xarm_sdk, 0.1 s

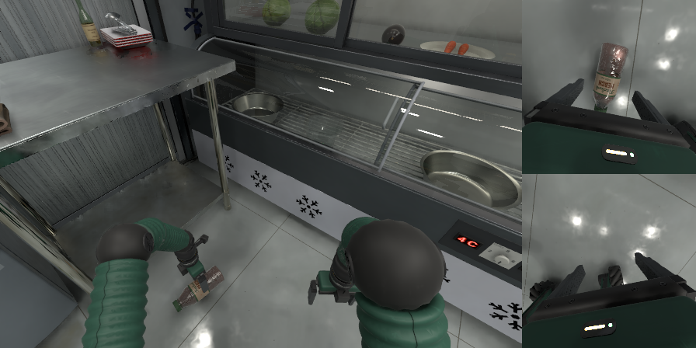R 400 -206 291, 0 0 -100, 0 -100 0, 110. L 532 259 135, 0 0 -100, -73 -69 0, 107. Base. Camera 116 2 1067, 74 1 -67, 2 -100 0
right.set_servo_cartesian([400.0, -206.1, 291.2, 180.0, 0.1, 0.0])
right.set_gripper_position(850)
left.set_servo_cartesian([531.6, 259.4, 135.0, 180.0, -0.3, -46.7])
left.set_gripper_position(827)
base.move(0.0, 0.0, 0.0)

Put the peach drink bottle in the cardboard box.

right.set_servo_cartesian([400.0, -206.2, 291.0, 180.0, 0.1, 0.0])
left.set_servo_cartesian([532.7, 260.5, 114.5, 179.9, -0.3, -46.7])
base.move(0.0, 0.2, 0.0)
